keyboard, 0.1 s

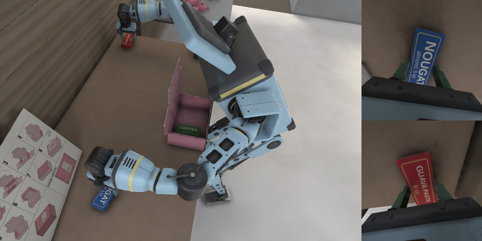R -272 955 1455, 2 98 20, -99 -1 10, 59. L -220 957 442, 1 100 -1, 93 -1 -37, 57. Base. Camera 1762, 5 77 64, 100 -6 0

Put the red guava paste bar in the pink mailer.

R> d4 r14 s6 q1 x2 L> r11 x1
